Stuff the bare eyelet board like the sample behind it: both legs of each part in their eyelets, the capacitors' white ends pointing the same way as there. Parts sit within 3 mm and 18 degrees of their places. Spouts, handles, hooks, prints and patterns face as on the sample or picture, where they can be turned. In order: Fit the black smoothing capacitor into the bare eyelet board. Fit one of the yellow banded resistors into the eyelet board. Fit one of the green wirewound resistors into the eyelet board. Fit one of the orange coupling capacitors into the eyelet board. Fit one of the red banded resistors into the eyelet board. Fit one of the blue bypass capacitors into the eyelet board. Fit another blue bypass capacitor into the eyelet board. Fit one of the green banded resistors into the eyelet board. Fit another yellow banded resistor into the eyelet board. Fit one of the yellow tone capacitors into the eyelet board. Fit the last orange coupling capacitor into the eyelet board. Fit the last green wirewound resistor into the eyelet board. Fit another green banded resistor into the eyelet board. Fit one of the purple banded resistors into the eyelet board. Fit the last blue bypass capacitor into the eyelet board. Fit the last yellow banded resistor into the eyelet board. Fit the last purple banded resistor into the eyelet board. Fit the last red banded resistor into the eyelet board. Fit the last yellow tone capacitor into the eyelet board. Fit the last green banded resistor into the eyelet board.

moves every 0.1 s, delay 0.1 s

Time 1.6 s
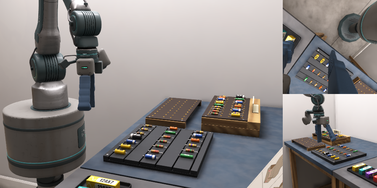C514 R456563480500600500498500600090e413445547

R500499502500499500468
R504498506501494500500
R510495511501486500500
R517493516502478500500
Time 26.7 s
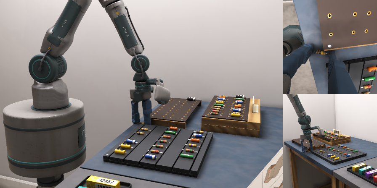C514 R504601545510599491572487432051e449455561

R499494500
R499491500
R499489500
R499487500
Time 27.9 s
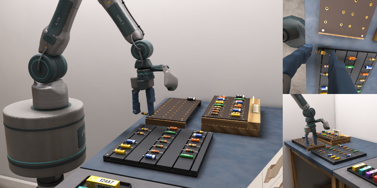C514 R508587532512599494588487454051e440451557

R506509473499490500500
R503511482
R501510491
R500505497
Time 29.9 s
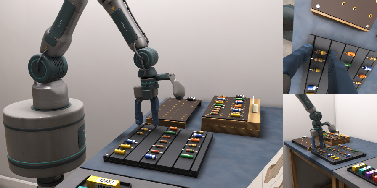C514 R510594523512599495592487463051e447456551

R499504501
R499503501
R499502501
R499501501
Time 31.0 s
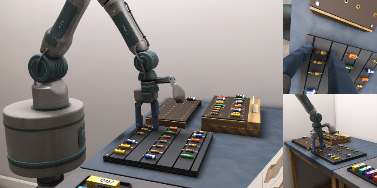C514 R510596523512599495592487463051e448457550

hold
hold
R499499500500500499510
R499499500500500499505
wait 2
R500497501
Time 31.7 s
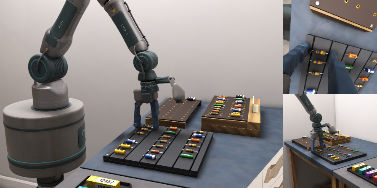C514 R510596523512599495592487463057e448457550

R501494500
R500490500
R499488501
R499488501
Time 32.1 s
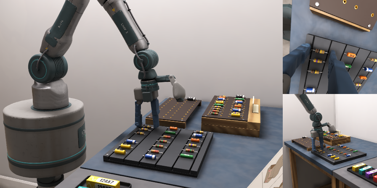C514 R511594523513599495592487463056e446456551

R499491501
R499494501
R499496501
hold
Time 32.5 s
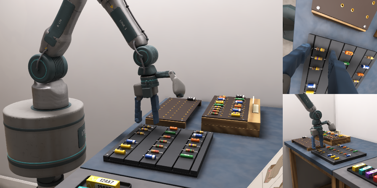C514 R511591523513599495592486463056e445455551

hold
hold
R496499501
R492499502500499500500
R486499503
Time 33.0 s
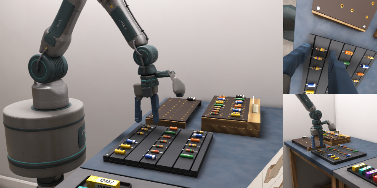C514 R510591523513599495592487463056e444454551

R482499504
R483502504
R486505504
R492506503
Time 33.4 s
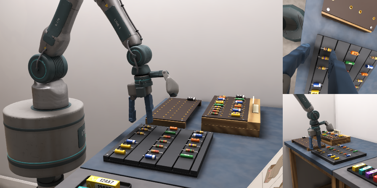C514 R503592524513599495592486464056e441453552

R497504501
hold
R499500501
R499499501
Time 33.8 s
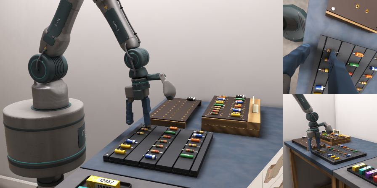C514 R502594525513599495592487464056e442453552

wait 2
R499500501
R499501501
R499502501
hold
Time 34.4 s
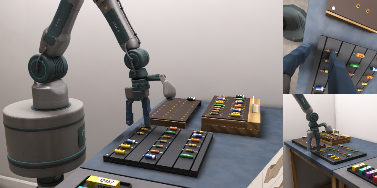C514 R502594525512599495592487464056e442453551

R499501500
R499499501
hold
hold
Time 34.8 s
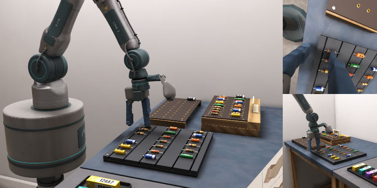C514 R502594525513599495592487464056e443453551

hold
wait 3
R500499501
R501499503
R501499505
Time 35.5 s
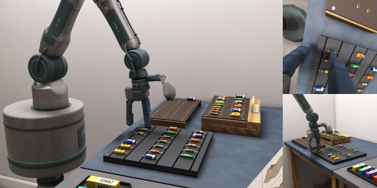C514 R502594525512599495592487464056e443453552

R501499506
R501499507
R501499507
R501500506
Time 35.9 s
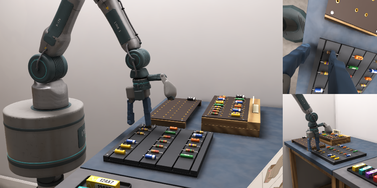C514 R503594528512599495592487464056e443453553

R502499506
R502499507
R502499507
R501500506
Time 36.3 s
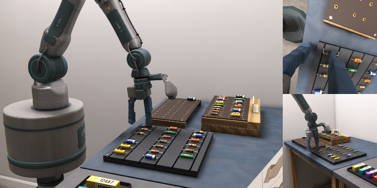C514 R504594530512599495592487464056e443453554

R501499506
R501499506
hold
hold
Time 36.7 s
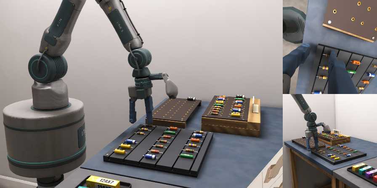C514 R505594532512599495592487464056e444453555

R499498501
R499496501
R499492501
R500490500500500500505
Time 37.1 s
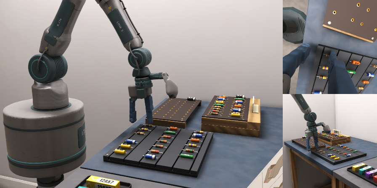C514 R505594532512599495592487464056e444453555

R504492498
R508496495
R512498492
R514497490
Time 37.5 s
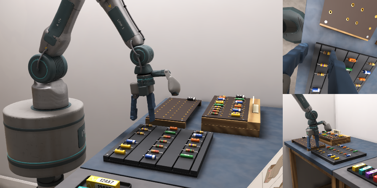C514 R508591530512599495592487464061e444453554

R512497492
R508498494
R504498497
hold
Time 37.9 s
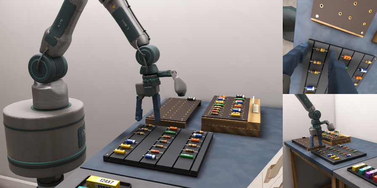C514 R512591527512599496592487464061e446455553

hold
hold
hold
R499505501
R499510501
